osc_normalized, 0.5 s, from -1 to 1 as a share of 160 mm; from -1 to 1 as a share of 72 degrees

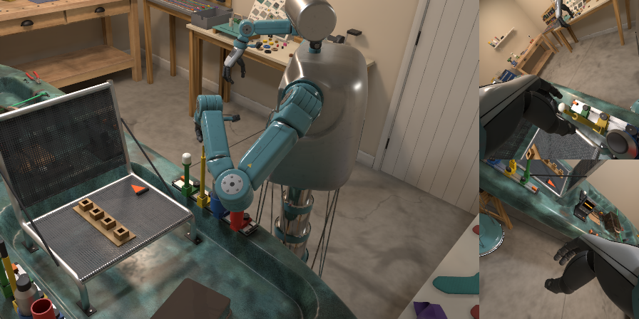R 363 -459 249, -24 -20 -95, 73 61 -31, 43, tips 15 18 125, 24 76 126, 6 76 125. L 335 155 271, 0 -2 -100, -54 84 -2, 44, tips 15 -10 126, 21 -87 128, 5 -51 108. Base. Camera -17 1386 1066, 15 -82 -55, -97 -22 6

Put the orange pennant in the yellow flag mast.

[0.000, 0.000, 0.000, 0.000, 0.000, 0.000, 0.11, 0.000, 0.000, 0.000, 0.000, 0.000, 0.000, 0.000, 0.000, 0.000, 0.000, 0.000, 0.000, 0.000, 0.000, 0.000, -0.50, 0.003, 0.057, -0.009, -0.022, -0.047, -0.015, 0.009, 0.010, -0.115, 0.000, 0.000, 0.000]
